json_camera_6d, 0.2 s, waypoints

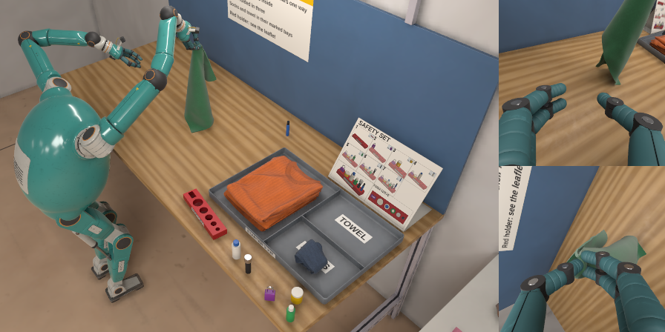R -238 -551 2125, 39 29 87, -18 95 -24, 0, tips 0 -6 143, 12 7 145, -12 6 145. L -553 -513 2332, 81 37 46, 14 63 -76, 41, tips 0 30 145, 12 -29 147, -12 -28 147. Base. Camera 1488, -1 -74 -68
{"right": {"position": [-0.238, -0.551, 2.125], "rotation": [0.903, 0.063, -0.425, -0.180, 0.954, -0.239], "gripper": 0.000, "thumb": [0.000, -0.006, 0.143], "index": [0.012, 0.007, 0.145], "middle": [-0.012, 0.006, 0.145]}, "left": {"position": [-0.553, -0.513, 2.332], "rotation": [0.575, -0.680, -0.455, 0.141, 0.630, -0.763], "gripper": 0.041, "thumb": [0.000, 0.030, 0.145], "index": [0.012, -0.029, 0.147], "middle": [-0.012, -0.028, 0.147]}, "base": [0.000, 0.000, 0.000]}

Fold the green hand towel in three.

{"right": {"position": [-0.237, -0.551, 2.122], "rotation": [0.918, -0.049, -0.394, -0.072, 0.956, -0.285], "gripper": 0.000, "thumb": [0.000, 0.009, 0.134], "index": [0.012, -0.006, 0.139], "middle": [-0.012, -0.005, 0.140]}, "left": {"position": [-0.554, -0.517, 2.330], "rotation": [0.569, -0.680, -0.462, 0.132, 0.630, -0.765], "gripper": 0.041, "thumb": [0.000, 0.030, 0.145], "index": [0.012, -0.029, 0.147], "middle": [-0.012, -0.029, 0.147]}, "base": [0.000, 0.000, 0.000]}
